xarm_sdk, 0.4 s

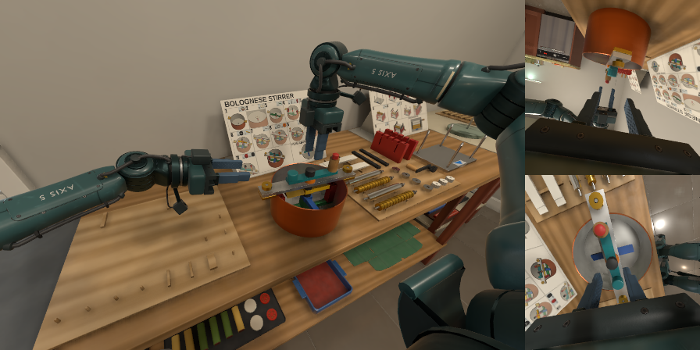R 479 -348 218, -1 0 -100, -99 11 1, 37. L 489 -148 205, -1 -97 -25, 100 -1 1, 44. Base. Head -24 36. Camera 109 -35 478, 74 -33 -59, -41 -91 0
right.set_servo_cartesian([479.2, -347.9, 217.5, 179.6, 0.0, -96.4])
right.set_gripper_position(289)
left.set_servo_cartesian([489.2, -148.0, 205.5, 178.5, 75.4, 88.0])
left.set_gripper_position(343)
base.move(0.0, 0.0, 0.0)
head.move(-24.0, 36.1)

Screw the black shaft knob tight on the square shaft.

right.set_servo_cartesian([479.0, -347.8, 260.5, 179.5, -0.1, -96.3])
left.set_servo_cartesian([489.3, -148.2, 205.3, 178.5, 75.4, 88.0])
base.move(-0.1, 0.0, 0.0)
head.move(-24.1, 36.1)
